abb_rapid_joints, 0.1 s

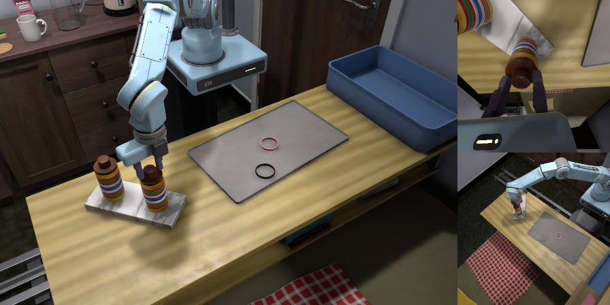R joints 37 58 2 53 -25 82 -67, 606 -407 148, 0 0 -100, -13 99 0, 39. Torso joints 542. Base. Camera 1245 -585 775, -64 37 -68, 51 86 -2
MoveAbsJ [37.4,57.7,1.6,52.9,-24.7,82.1,-67.0], vmax, fine, tool0;
g_MoveTo 38.5;
Set_torso [541.7];
Set_base [0.0,0.0,0.0];

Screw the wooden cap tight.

MoveAbsJ [40.4,56.9,7.2,55.1,-29.4,80.7,-91.7], vmax, fine, tool0;
Set_base [0.0,-0.2,0.0];
